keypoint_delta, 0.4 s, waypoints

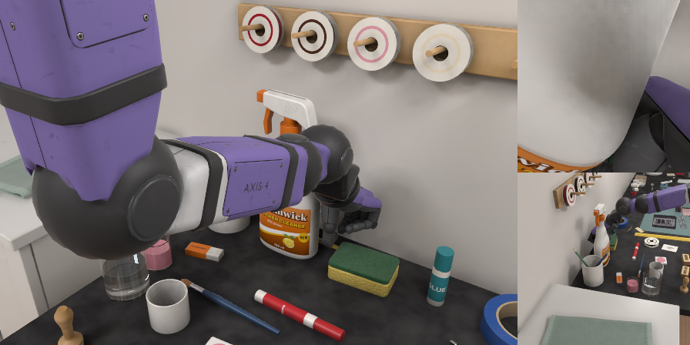R 128 464 651, -3 100 2, 61 0 79, 4, tips 18 32 104, 18 64 105, 6 36 87, -8 32 78, -19 32 71. Camera 491, -1 46 89, 100 1 0

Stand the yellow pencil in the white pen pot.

R500531502497500501503500507t499500500i500500500m500500500r500500500l500500500
